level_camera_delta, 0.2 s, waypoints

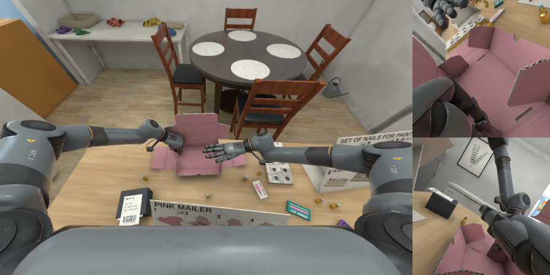R 75 627 307, -47 88 -13, -88 -47 4, 27, tips 59 102 74, 33 140 100, 6 152 102, -22 143 99. L -155 683 392, 1 100 1, -100 1 -3, 0, tips 16 -38 123, 24 -52 124, 6 -46 61, -14 -42 57. Base. Head 0 54. Camera 720, 0 81 58, 100 0 0

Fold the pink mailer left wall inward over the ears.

R499519503500500500499t499501500i501503497m500500500r500501499 L498510501498500500501t502481493i498518491m500501502r500500500 B500500500 E500500
